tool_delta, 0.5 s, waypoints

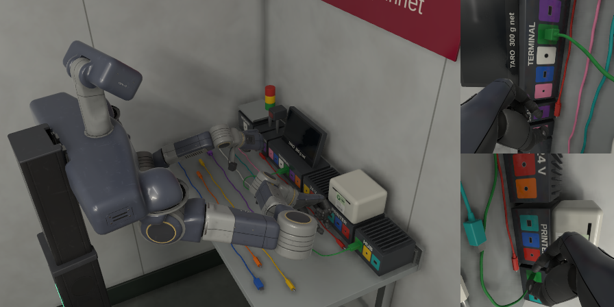R 235 1016 1056, 50 71 -50, 72 -2 69, 5, tips 15 32 124, 15 61 126, 6 43 75, -10 40 66, -21 39 59. L 38 1017 1488, -3 71 70, -100 2 -7, 5, tips 15 -32 125, 16 -61 125, 6 -44 74, -10 -40 66, -22 -39 60. Base. Camera 1091, -3 57 82, 100 5 0

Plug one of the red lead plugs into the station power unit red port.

R497530513500500500501t500500500i500500500m500500500r500500500l500500499 L496472512500500500501t500500500i500500500m500500500r500499499l501500499
